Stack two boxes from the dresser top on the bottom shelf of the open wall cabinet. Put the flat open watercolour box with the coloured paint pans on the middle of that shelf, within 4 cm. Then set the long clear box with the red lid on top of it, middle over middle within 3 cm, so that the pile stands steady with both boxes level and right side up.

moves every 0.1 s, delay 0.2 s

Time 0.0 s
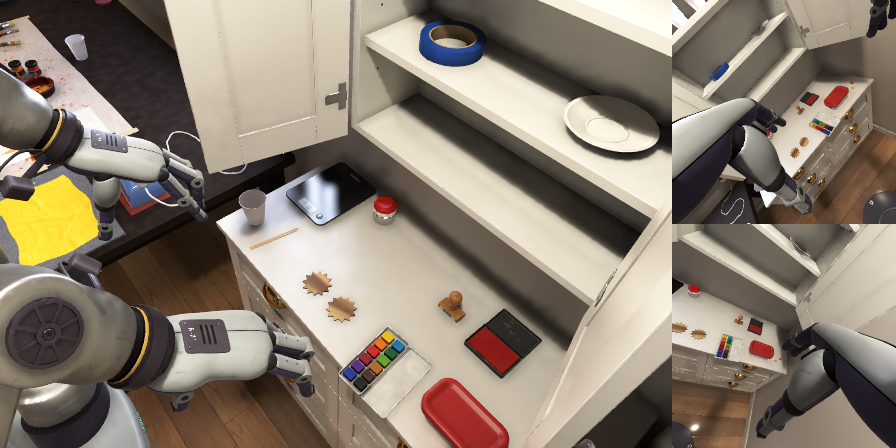C549 R474630307500600500594500535105t516488636i528615637m505616638r482616634 L437629365500600500407500464106t517512636i528385637m506384638r482384634

hold
L506507501500499500500
L516517503499498501500
L526527505499496502500
L534535506499495502500
L538539507499495501500
L539541508498495501500
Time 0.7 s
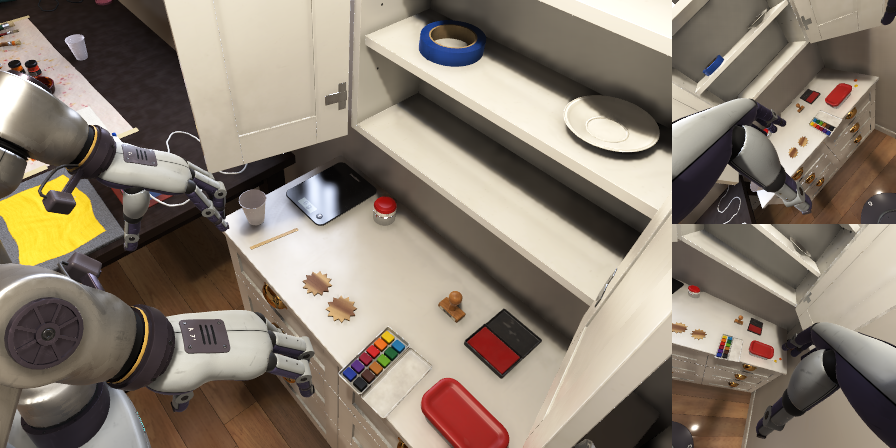C549 R474630307500600500594500535105t516488636i528615637m506616638r482616634 L445637366498600499408498460106t517512636i528385637m505384638r482384634

L538541507498495501500
L538541507499495501500
L537541507499495501500
L537542508499495501500
L537541508499495500500
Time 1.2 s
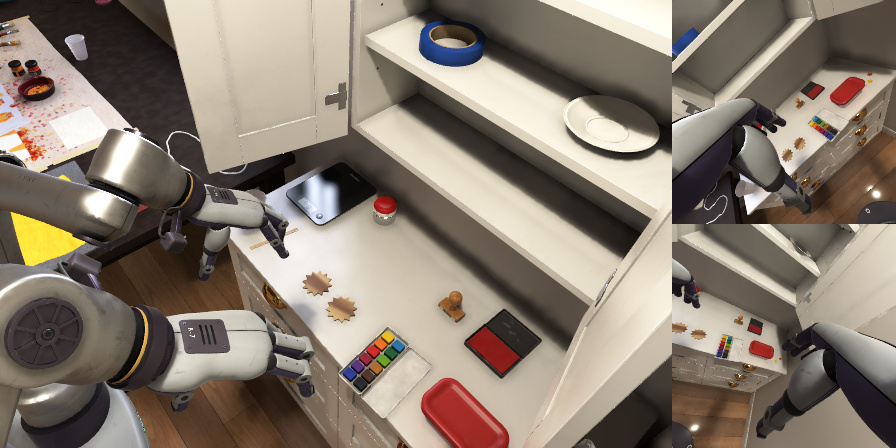C549 R474630307500600500594500535105t516488636i528615637m505616638r482616634 L465659370495600496412494452106t517512636i528385637m506384638r482384634

L538541507498494500500
L536541507498495500500
L536541507499495500500
L537542507499495500500
L537542507499495500500
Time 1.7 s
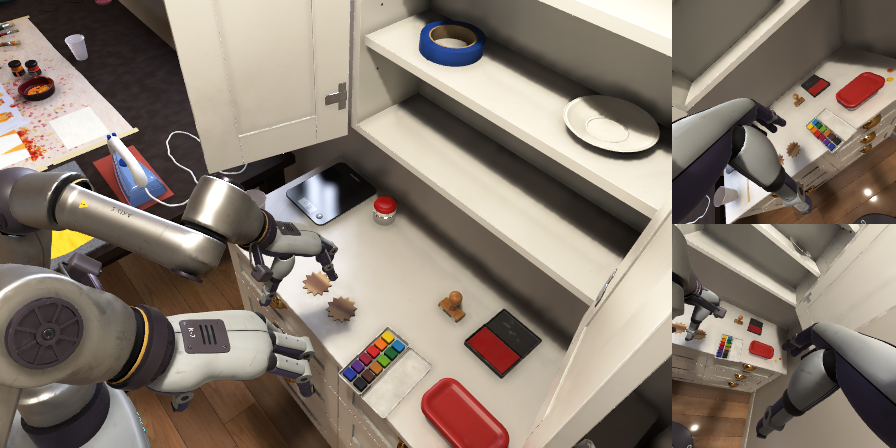C549 R474630307500600500594500535105t516488636i528615637m505616638r482616634 L485682374494599492418490444106t517512636i528385637m506384638r482384634

L536542508499495500500
L535542507499495499500
L535542508499495499500
L535543507499495499500
L535542507499495499500
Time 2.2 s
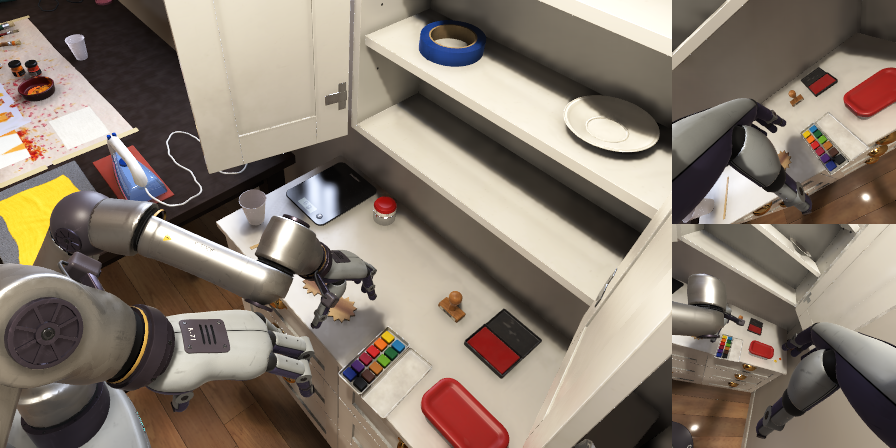C549 R474630307500600500594500535105t516488636i528615637m505616638r482616634 L505705377494599489423488437106t517512636i528385637m505384638r482384634

L535543507499495499500
L534544507498495498500
L532544507499495498500
L528541506499496498500
L522536504500497498500
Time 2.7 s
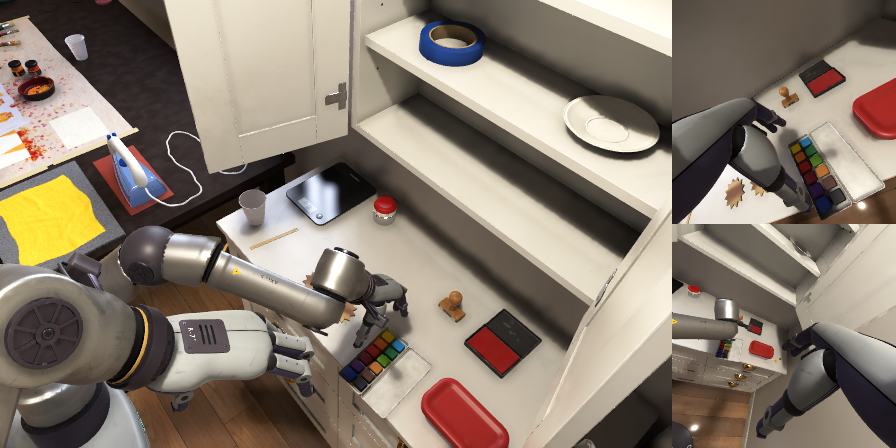C549 R474630307500600500594500535105t516488636i528615637m505616638r482616634 L524728381496599486429487430106t517512636i528385637m505384638r482384634

L514527503500498499500
L507516501
L503508501
hold
hold
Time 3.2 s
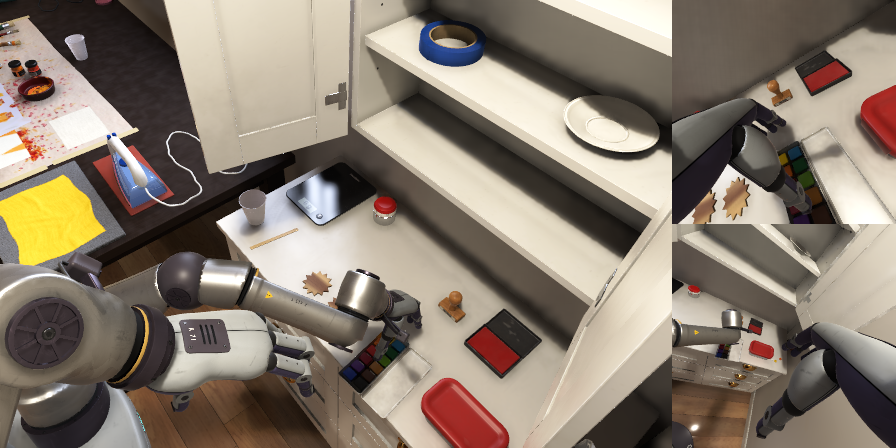C549 R474630307500600500594500535105t516488636i528615637m506616638r482616634 L533743382498599485432487428106t517512636i528385637m506384638r482384634

hold
L498508499
L497517499
L496521500
L496520499
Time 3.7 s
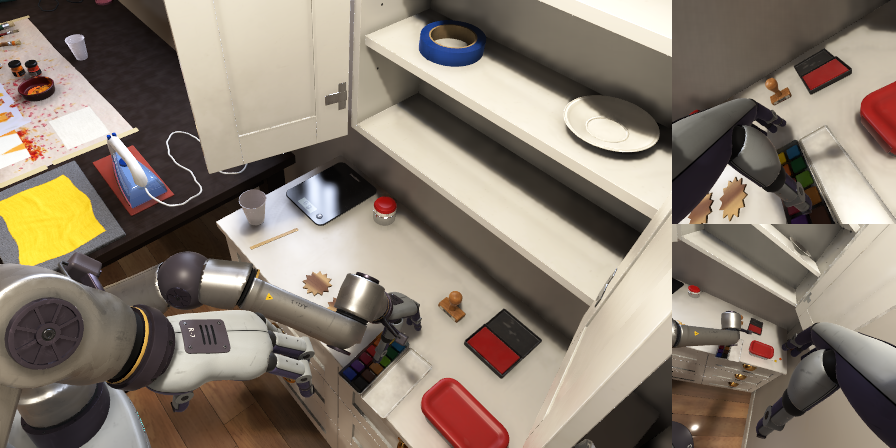C549 R474630307500600500594500535105t516488636i528615637m505616638r482616634 L532746382498599485432488428106t517512636i528385637m506384638r482384634

L492516495
L488512490
L485505486
L484501484
L486500486
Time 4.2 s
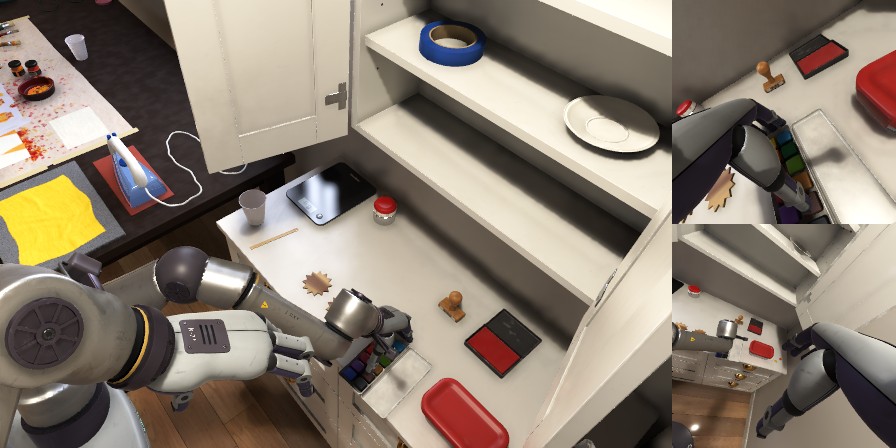C549 R474630307500600500594500535105t516488636i528615637m506616638r482616634 L528754379498599485432488428106t517512636i528385637m505384638r482384634

L490499489
L495492495
L499484499
L501482501
L502485501
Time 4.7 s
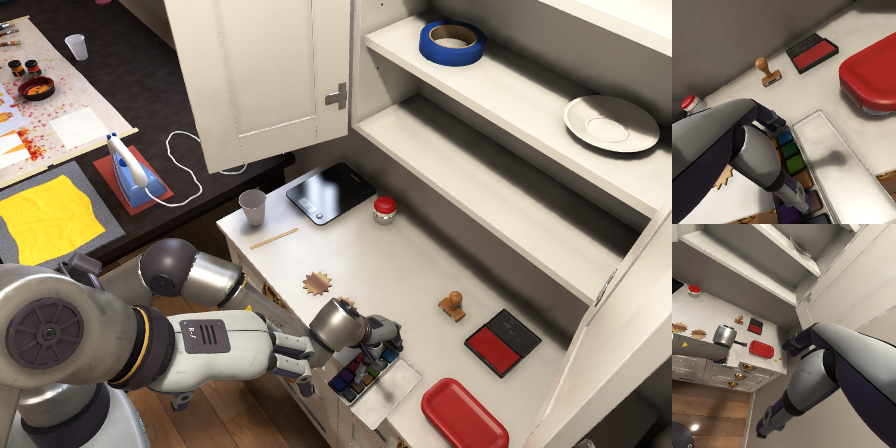C549 R474630307500600500594500535105t516488636i528615637m505616638r482616634 L523752374498599485432488428106t517512636i528385637m506384638r482384634

L501492501
hold
hold
L497496496504505503500t500498501i500503501m500503500r500503500
L494492492508511506500t500492501i499508501m500508500r501508500
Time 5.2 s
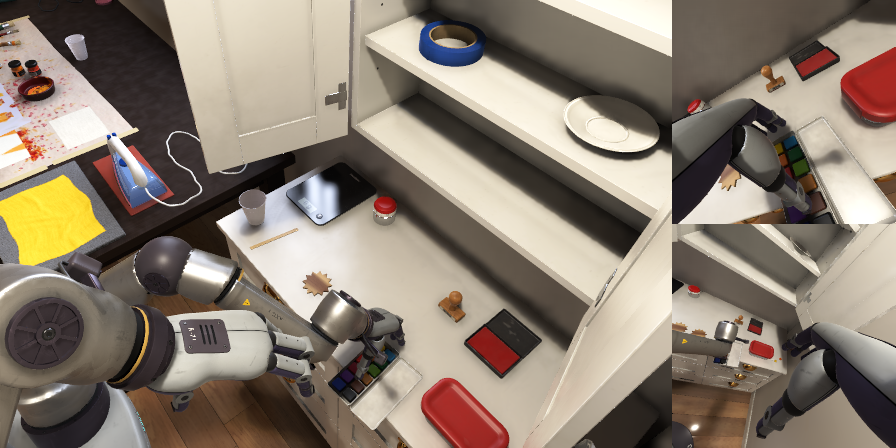C549 R474630307500600500594500535105t516488636i528615637m506616638r482616634 L523747374498599485432488428106t517512636i528385637m506384638r482384634

L491491487512517507500t500489501i499511501m500512500r501512500
L489493485514521509500t500487500i499511500m500512500r501512500
L488495483515522510500t500489500i499510500m500512500r501512500
L487497483516523511500t500489500i499510500m500512500r501512500
L486497483516523511500t500488500i499510500m500512500r501512500
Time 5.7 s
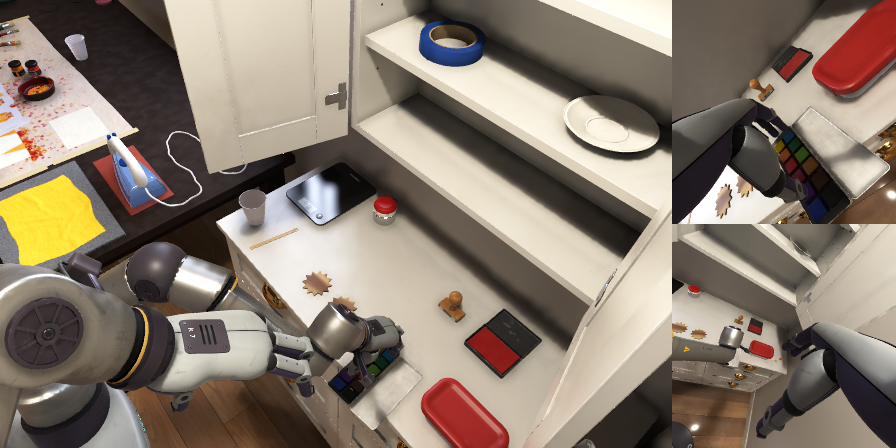C549 R474630307500600500594500535105t516488636i528615637m505616638r482616634 L518743369485599507416491447083t517498637i527398638m506398638r484398634

L486497482516522510500t500495500i499509500m500505500r500505500
L486498482516522510500t500497500i500503500m500504500r500504500
L487499483515522511500t500502500i500499500m500501500
L486499482516523511500t500489499i500505499m500504499
L485499482516522511500t500499500i500502500m500501500
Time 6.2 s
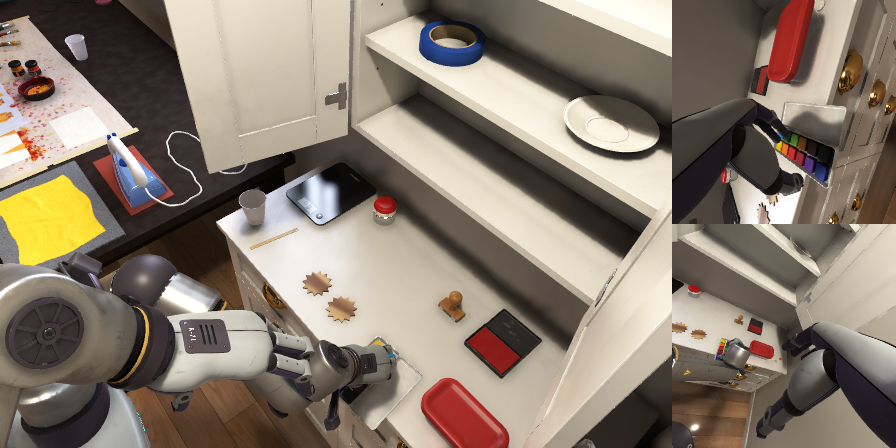C549 R474630307500600500594500535105t516488636i528615637m505616638r482616634 L510741362478587544403484482060t517487637i526410639m505411638r485411634

L486499483515521511500t500491499i500505499m500504499
L486500484515522511500t500503500i500499500m500500501
L486501485515522511500i500499500m500499500
L486502486516522511500i500499500
L487504488516521511500
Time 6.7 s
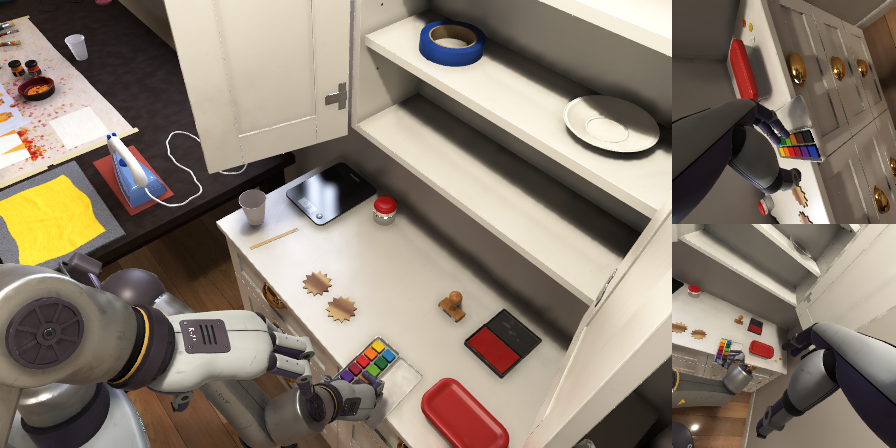C549 R474630307500600500594500535105t516488636i528615637m506616638r482616634 L503740354488565575408465515052t517482637i526413638m505413638r485412634

L487506488516521512500
L489508491515521512500
L490509492515521511500
L491510494516521512500
L493511496517521512500
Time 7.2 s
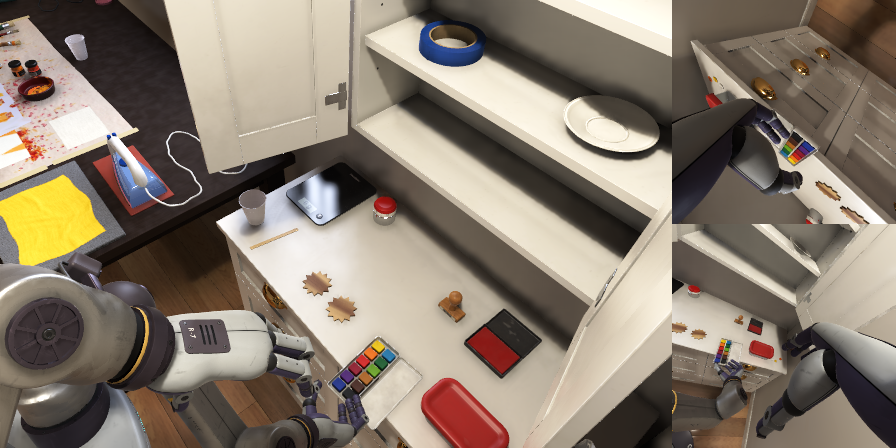C549 R474630307500600500594500535105t516488636i528615637m505616638r482616634 L497742348511539592428440534056t517485637i526413638m505412638r485412634

L494512498517521512500
L495513500516520512500
L496514502516520512500
L497514503516520512500
L498515504516521512500
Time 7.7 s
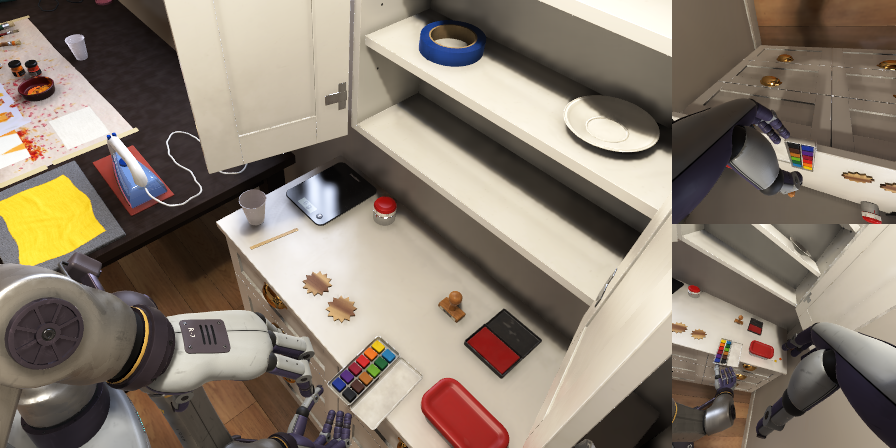C549 R474630307500600500594500535105t516488636i528615637m505616638r482616634 L495747347542515590458416533056t517485637i526413638m506412638r485412634

L499515505516520512500
L499515506517520512500
L500514506516520512500
L500513507514518510500
L501510507511513507500
